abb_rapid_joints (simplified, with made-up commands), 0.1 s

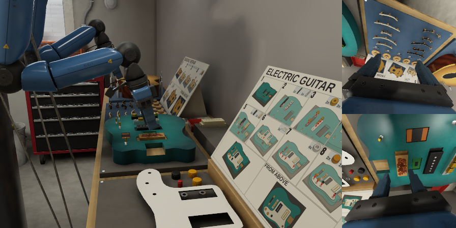R joints -2 -20 125 -2 -88 3, 374 -213 981, 29 -2 -96, 4 100 -1, 50. L joints 21 -21 140 8 -98 -18, 352 286 1065, 37 0 -93, 0 100 0, 94. Torso joints 839. Base. Camera 151 -1036 1260, 32 90 -28, 94 -33 1
T_ROB_R: MoveAbsJ [-1.6,-19.7,124.5,-1.5,-88.0,3.4], v10, fine, tool0;
T_ROB_R: g_MoveTo 50.1;
T_ROB_L: MoveAbsJ [20.6,-20.7,139.8,7.8,-98.4,-18.2], v10, fine, tool0;
T_ROB_L: g_MoveTo 94.0;
Set_torso [838.6];
Set_base [0.0,0.0,0.0];

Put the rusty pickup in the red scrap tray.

T_ROB_R: MoveAbsJ [-5.4,-19.8,123.1,-3.9,-85.9,12.7], v200, fine, tool0;
Set_base [0.1,0.2,0.0];
